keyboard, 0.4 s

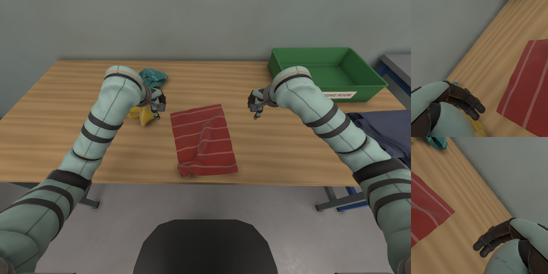R 169 407 376, 0 100 0, -14 0 99, 40, tips 13 13 104, 18 65 106, 4 66 105. L -159 407 377, -1 100 0, -14 0 -99, 41, tips 13 -12 104, 18 -66 105, 4 -66 105. Base. Head 0 48. Camera 534, 0 84 55, 100 0 0

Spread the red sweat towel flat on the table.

R> a21 f1 w24 q1 x6 thumb 0 3 0 index 0 -2 0 middle 0 -2 0 L> d5 f2 w15 q2 x6 thumb 0 -5 -1 index 0 4 0 middle 0 1 0
